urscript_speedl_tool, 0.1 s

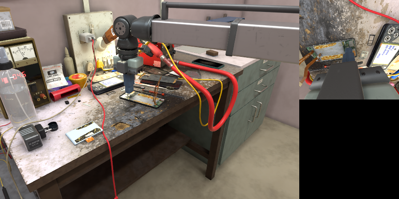R -77 330 685, -2 100 0, -87 -2 49, 0. Camera 357, 0 48 88, 100 1 0

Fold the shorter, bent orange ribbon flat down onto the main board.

speedl(in_tool([-0.052, -0.087, -0.090, -0.57, 0.31, -0.46]), a=5)
rq_move(255)
